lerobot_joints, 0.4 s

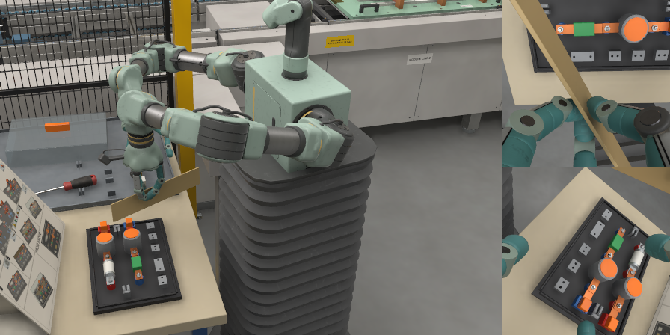R joints 71 64 -67 124 -85 68 -146, 394 -134 1094, 0 76 -65, 100 0 1, 103, tips 0 -59 146, 52 30 147, -52 30 147. L joints 116 20 -107 102 -96 94 -23, 459 57 1116, -1 1 -100, 32 -95 -1, 0, tips 0 9 147, 5 -4 146, -5 -5 146. Torso joints 430. Base. Camera 777 1275 2027, -37 -75 -56, -90 43 3
{"right_j1.pos": 71.0, "right_j2.pos": 63.6, "right_j3.pos": -66.8, "right_j4.pos": 124.5, "right_j5.pos": -84.7, "right_j6.pos": 67.6, "right_j7.pos": -146.0, "right_grip.pos": 73, "right_thumb_x.pos": 0.0, "right_thumb_y.pos": -59.4, "right_thumb_z.pos": 146.2, "right_index_x.pos": 52.0, "right_index_y.pos": 30.0, "right_index_z.pos": 146.7, "right_middle_x.pos": -51.7, "right_middle_y.pos": 29.9, "right_middle_z.pos": 146.7, "left_j1.pos": 116.0, "left_j2.pos": 20.2, "left_j3.pos": -107.3, "left_j4.pos": 102.2, "left_j5.pos": -95.6, "left_j6.pos": 93.8, "left_j7.pos": -23.4, "left_grip.pos": 0, "left_thumb_x.pos": 0.0, "left_thumb_y.pos": 8.5, "left_thumb_z.pos": 146.5, "left_index_x.pos": 5.0, "left_index_y.pos": -4.0, "left_index_z.pos": 146.2, "left_middle_x.pos": -5.3, "left_middle_y.pos": -4.7, "left_middle_z.pos": 146.1, "t1.pos": 429.8, "forward.pos": 0.0, "left.pos": 0.0, "turn_left.pos": 0.0}

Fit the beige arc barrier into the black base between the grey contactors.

{"right_j1.pos": 91.4, "right_j2.pos": 60.9, "right_j3.pos": -84.0, "right_j4.pos": 118.7, "right_j5.pos": -110.1, "right_j6.pos": 101.3, "right_j7.pos": -153.8, "right_grip.pos": 73, "right_thumb_x.pos": 0.0, "right_thumb_y.pos": -59.5, "right_thumb_z.pos": 146.1, "right_index_x.pos": 51.9, "right_index_y.pos": 29.6, "right_index_z.pos": 146.4, "right_middle_x.pos": -51.6, "right_middle_y.pos": 30.3, "right_middle_z.pos": 146.4, "left_j1.pos": 109.1, "left_j2.pos": 17.7, "left_j3.pos": -108.9, "left_j4.pos": 96.3, "left_j5.pos": -100.1, "left_j6.pos": 90.4, "left_j7.pos": 4.0, "left_grip.pos": 19, "left_thumb_x.pos": 0.0, "left_thumb_y.pos": -15.0, "left_thumb_z.pos": 131.1, "left_index_x.pos": -22.7, "left_index_y.pos": 13.7, "left_index_z.pos": 122.5, "left_middle_x.pos": 20.4, "left_middle_y.pos": 11.6, "left_middle_z.pos": 123.1, "t1.pos": 430.0, "forward.pos": 0.0, "left.pos": 0.0, "turn_left.pos": 0.0}
